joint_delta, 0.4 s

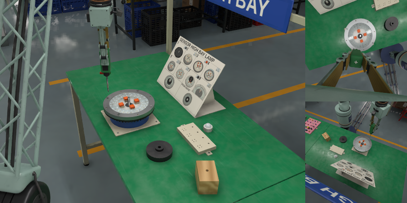R joints 36 27 89 1 64 79, 660 -457 321, 1 1 -100, -90 43 0, 41. Torso joints 34. Camera -591 -102 913, 76 -36 -54, -43 -90 -1

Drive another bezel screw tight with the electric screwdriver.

R547436601500467452490
